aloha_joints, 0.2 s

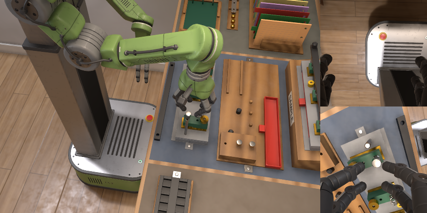R joints 5 -41 63 90 121 147 -43, 362 -222 926, 0 0 -100, -94 35 0, 26, tips 18 -21 146, 18 21 146, -18 20 146, -18 -20 147. L joints -22 -31 -10 93 164 61 -85, 126 179 603, 0 0 -100, 0 -100 0, 126, tips 18 74 147, 18 -74 147, -18 -74 147, -18 74 147. Torso joints 778. Base. Camera 357 -750 1692, -10 55 -83, 99 17 -1
[-0.376, -0.543, -0.168, 1.621, 2.855, 1.066, -1.482, 1.00, 0.018, 0.074, 0.147, 0.018, -0.074, 0.147, -0.018, -0.074, 0.147, -0.018, 0.074, 0.147, 0.086, -0.715, 1.103, 1.571, 2.110, 2.561, -0.759, 0.21, 0.018, -0.021, 0.146, 0.018, 0.021, 0.146, -0.018, 0.020, 0.146, -0.018, -0.020, 0.147, 0.778, 0.000, 0.000, 0.000]

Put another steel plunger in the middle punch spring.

[-0.375, -0.542, -0.168, 1.621, 2.854, 1.067, -1.483, 1.00, 0.018, 0.074, 0.147, 0.018, -0.074, 0.147, -0.018, -0.074, 0.147, -0.018, 0.074, 0.147, 0.106, -0.600, 1.138, 1.440, 2.070, 2.609, -0.760, 0.21, 0.018, -0.021, 0.146, 0.018, 0.021, 0.146, -0.018, 0.021, 0.146, -0.018, -0.021, 0.147, 0.778, 0.000, 0.000, 0.000]
